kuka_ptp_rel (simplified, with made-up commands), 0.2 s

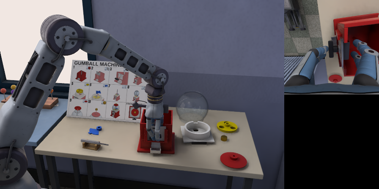R joints 49 27 100 -1 54 -49, 673 -417 107, -2 0 -100, 100 0 -2, 65, tips -1 -16 152, 18 64 147, -18 64 147, -18 -25 147. Torso joints 271. Base. Camera -302 -575 728, 89 19 -41, 20 -98 -1

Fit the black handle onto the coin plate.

PTP_REL {A1 -0.07, A2 0.21, A3 -0.04, A4 0.00, A5 -0.17, A6 0.07}
GRIP(64.4)
